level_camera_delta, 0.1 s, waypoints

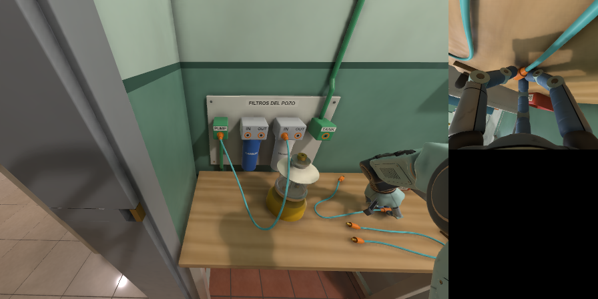R 609 504 342, 57 82 3, -4 -1 100, 11, tips 0 -19 145, 5 9 146, -10 6 147. Base. Camera 523, 0 57 82, 100 0 0

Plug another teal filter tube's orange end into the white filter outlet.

R499499501500500500499t500492498i502495500m505496500 B500500500
